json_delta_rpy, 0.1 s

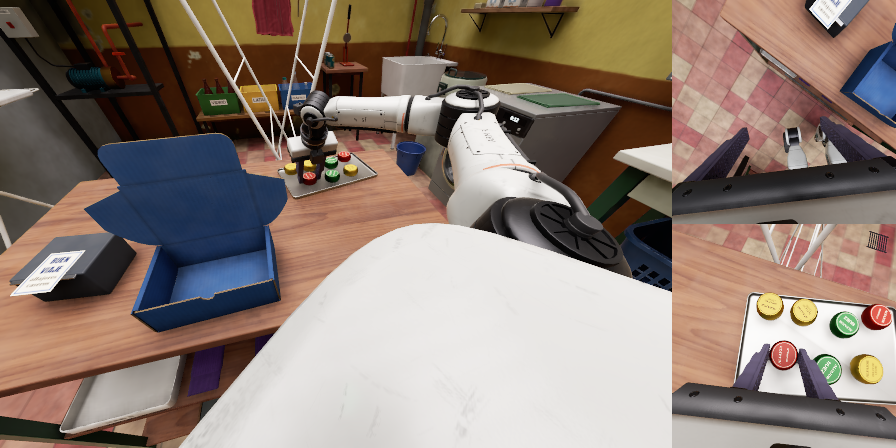R 538 -565 824, 36 -24 -90, -56 -83 0, 51. L 441 155 1001, 0 0 -100, 0 -100 0, 128. Base. Head -57 43. Camera 115 -70 1214, 40 -61 -68, -84 -54 0

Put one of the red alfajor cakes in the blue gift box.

{"right": {"position": {"x": 0.1, "y": 0.1, "z": 6.8}}}
